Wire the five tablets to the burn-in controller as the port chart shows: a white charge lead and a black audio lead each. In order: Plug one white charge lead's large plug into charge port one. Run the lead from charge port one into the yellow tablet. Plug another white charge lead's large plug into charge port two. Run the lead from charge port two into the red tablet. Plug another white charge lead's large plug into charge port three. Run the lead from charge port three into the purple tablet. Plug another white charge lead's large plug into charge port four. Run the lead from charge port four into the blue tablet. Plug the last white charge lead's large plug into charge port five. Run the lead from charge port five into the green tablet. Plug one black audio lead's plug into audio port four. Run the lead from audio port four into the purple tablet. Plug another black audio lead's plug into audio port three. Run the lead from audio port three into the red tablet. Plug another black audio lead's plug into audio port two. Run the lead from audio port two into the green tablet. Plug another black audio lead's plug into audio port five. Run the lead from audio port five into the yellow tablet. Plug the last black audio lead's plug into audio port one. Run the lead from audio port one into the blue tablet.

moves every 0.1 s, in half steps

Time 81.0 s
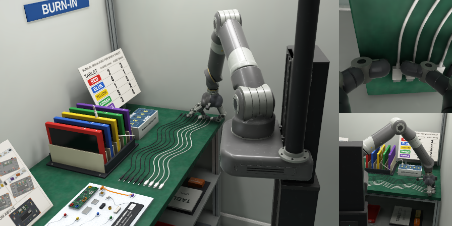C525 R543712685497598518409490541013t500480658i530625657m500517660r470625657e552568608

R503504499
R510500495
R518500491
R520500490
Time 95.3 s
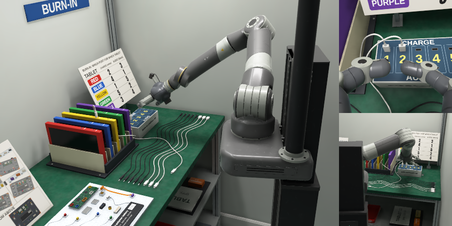C525 R454672657423560523540518590013t500481658i530624657m500517660r470625657e583576610

R522486485479498480500e414390444
R523484483478500479500e415406441
R532486475476504472500e402408430
R535486468472506465500e399418425
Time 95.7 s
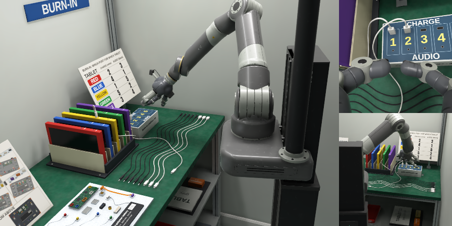C525 R460670652434574512545527585013t500481658i530624657m500517660r470625657e565554598

R535486459471508460500e409438432
R541492455471514456500e415452434
R542496451472520454500
R540500440473526455500
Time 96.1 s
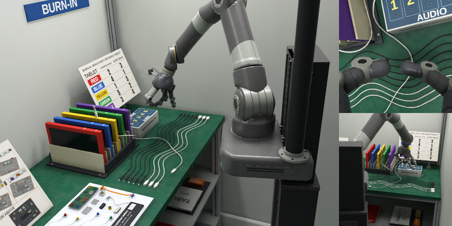C525 R470668642459591499562529573013t500481658i530624657m500517660r470625657e548543584

R540504429474534453500
R540510423475540455500
R538514420477544458500
R536518415479548463500
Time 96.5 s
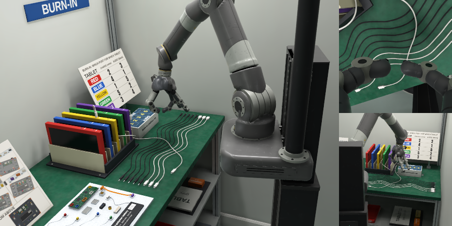C525 R479670625487599489588517545013t500481658i530625657m500517660r470625657e536540573

R532522409481552468500
R529526404484554473500e483494475
R526530401486554478500
R524536396488556485500
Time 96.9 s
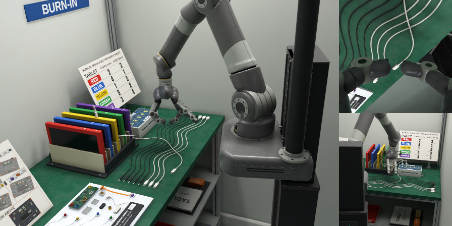C525 R486676604499598479600501504013t500481658i530625657m500517660r470625657e532538567

R519538392491554488500
R515546391494552492500
R512554394497550497500
R508556412498542499500
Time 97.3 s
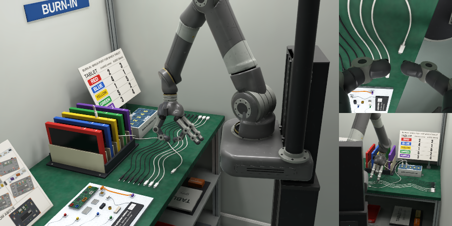C525 R489686580495597475593495463013t500481658i530625657m500517660r470625657e530536560

R505556432500534500500
R502550458502524501500
R501540479501514503500
R503522492499506502500
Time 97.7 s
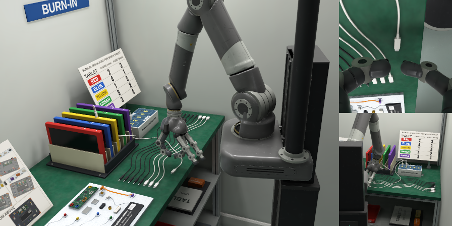C525 R489697570490597477584496446013t500481658i530625657m500517660r470625657e525538563

R501506498500502500500e502504511
Re504500506
hold
R499502502
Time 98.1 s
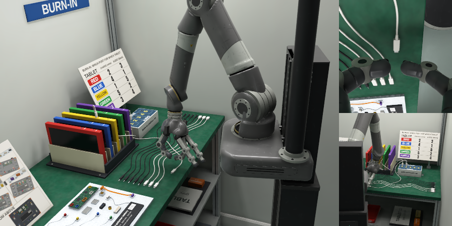C525 R490698569490597478583496445013t500481658i530625657m500517660r470625657e526539564

R503520503500498500500t500501499i500498502m500496498r500498501
R508540507500496500500t500501500i500501500m500499500r500499500
R510548508i500499501m500497499r500499500
R510548508499498502500i500500499m500501501r500502499
